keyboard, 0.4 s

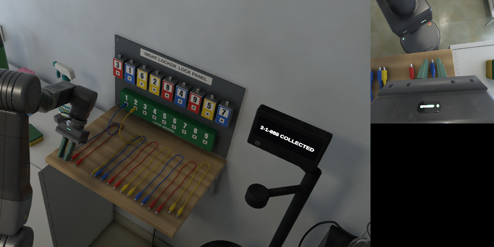R -320 983 916, -29 84 -46, -85 0 53, 19. Base. Camera 1858, 8 65 76, 99 -12 0

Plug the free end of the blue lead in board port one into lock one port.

> d3 w5
